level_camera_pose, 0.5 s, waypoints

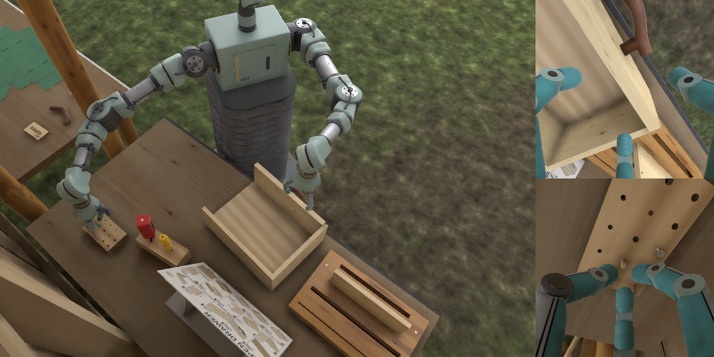R -617 1308 599, -6 100 -3, -67 -6 -74, 17, tips 0 -16 147, 14 8 147, -14 8 147. L 148 1165 644, 1 100 1, 70 -1 71, 90, tips 0 53 147, 46 -26 147, -46 -27 146. Base. Camera 2141, 2 86 52, 100 -2 0
R346827400494600497433494426017t500500500i500500500m500500500 L537791411501600501570499571090t500500500i500500500m500500500 B500500500

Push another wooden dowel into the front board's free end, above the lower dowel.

R346827400497600497431496428016m499500500 L537791411501600500570499571090t500501500
